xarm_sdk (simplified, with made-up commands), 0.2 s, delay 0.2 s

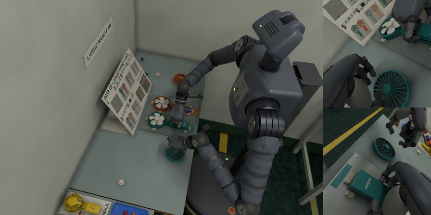R 344 -72 24, 0 2 -100, 14 99 2, 22, tips 16 21 107, 17 72 108, 6 45 63, -10 43 56, -22 41 51. L 355 106 62, 3 -2 -100, -86 50 -4, 19, tips 17 -23 106, 17 -71 108, 6 -44 75, -10 -40 66, -21 -39 60. Base. Camera 439 779 1169, 1 -64 -76, -100 -8 6
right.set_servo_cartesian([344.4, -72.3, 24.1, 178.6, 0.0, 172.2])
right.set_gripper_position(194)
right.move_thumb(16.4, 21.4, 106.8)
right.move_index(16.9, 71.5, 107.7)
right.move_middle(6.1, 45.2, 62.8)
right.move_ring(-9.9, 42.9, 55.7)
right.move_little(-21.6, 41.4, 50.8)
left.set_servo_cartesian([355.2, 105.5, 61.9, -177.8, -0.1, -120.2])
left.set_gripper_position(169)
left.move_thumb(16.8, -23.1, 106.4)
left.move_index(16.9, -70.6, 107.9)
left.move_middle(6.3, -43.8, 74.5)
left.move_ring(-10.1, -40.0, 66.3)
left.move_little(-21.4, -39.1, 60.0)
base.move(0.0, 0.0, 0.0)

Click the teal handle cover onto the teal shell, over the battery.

right.set_servo_cartesian([344.7, -71.9, 20.4, 178.6, 0.1, 172.1])
right.set_gripper_position(61)
right.move_thumb(16.5, 28.9, 104.6)
right.move_index(18.3, 64.1, 105.2)
right.move_middle(6.1, 45.3, 62.8)
right.move_ring(-10.0, 43.2, 55.5)
right.move_little(-20.9, 40.5, 51.5)
left.set_servo_cartesian([355.0, 105.2, 61.8, -177.7, -0.1, -120.2])
left.set_gripper_position(176)
left.move_thumb(16.8, -22.7, 106.6)
left.move_index(16.9, -70.9, 108.0)
left.move_middle(6.3, -43.9, 74.7)
left.move_ring(-10.2, -40.1, 65.8)
left.move_little(-21.2, -39.2, 60.2)
